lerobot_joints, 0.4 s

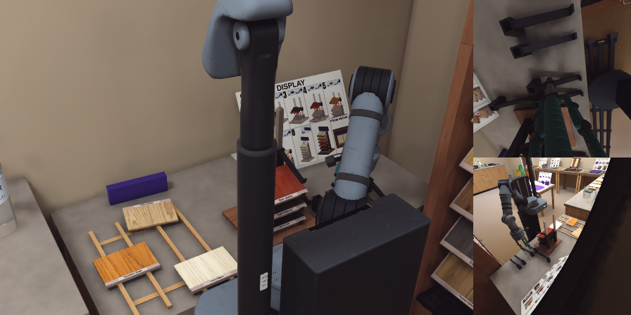R joints 78 -27 37 105 13 36 -17, 400 -438 80, 24 0 -97, -85 -49 -21, 50. Torso joints 704. Base. Camera -566 495 1037, 73 -43 -53, -51 -86 0
{"j1.pos": 77.7, "j2.pos": -27.1, "j3.pos": 37.0, "j4.pos": 105.4, "j5.pos": 12.5, "j6.pos": 35.6, "j7.pos": -16.8, "grip.pos": 39, "t1.pos": 703.6, "forward.pos": 0.0, "left.pos": 0.0, "turn_left.pos": 0.0}

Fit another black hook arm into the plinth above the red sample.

{"j1.pos": 77.6, "j2.pos": -28.2, "j3.pos": 42.8, "j4.pos": 105.1, "j5.pos": 18.4, "j6.pos": 29.1, "j7.pos": -18.6, "grip.pos": 39, "t1.pos": 703.7, "forward.pos": 0.0, "left.pos": -0.2, "turn_left.pos": 0.0}
